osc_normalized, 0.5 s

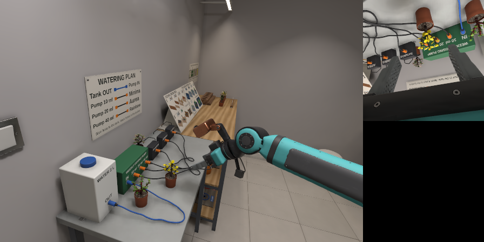R 324 -240 1026, 60 -43 -67, 58 82 0, 76. Camera 436 368 1420, -4 -93 -35, -100 2 6

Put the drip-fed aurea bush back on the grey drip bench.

[-0.002, -0.010, -0.014, 0.000, 0.000, 0.000, -0.38]
